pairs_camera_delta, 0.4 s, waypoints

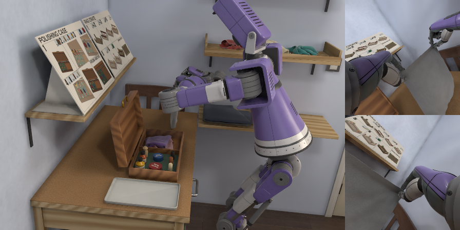R 50 -208 1975, -77 42 47, -54 -83 -13, 0, tips 15 40 123, 17 54 125, 6 45 63, -10 43 56. L 27 -127 1780, -46 57 68, 56 78 -28, 0, tips 15 -43 122, 22 -52 124, 6 -45 63, -10 -43 55. Base. Camera 826, 5 -92 -39

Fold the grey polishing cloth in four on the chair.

R: position x=-15 y=+19 z=+10 rotation rx=-1.5 ry=+2.3 rz=-3.3 thumb thumb_x=+2 thumb_y=+17 thumb_z=-7 index index_x=+2 index_y=-16 index_z=-8 middle middle_x=+0 middle_y=+0 middle_z=+0 ring ring_x=+0 ring_y=-1 ring_z=+2 | L: position x=-14 y=+19 z=+9 rotation rx=+0.4 ry=+0.5 rz=+1.0 thumb thumb_x=+1 thumb_y=-13 thumb_z=-6 index index_x=-2 index_y=+14 index_z=-7 middle middle_x=+0 middle_y=+0 middle_z=+0 ring ring_x=+0 ring_y=+1 ring_z=+1 | base forward=+0 left=+1 turn_left=+0.0
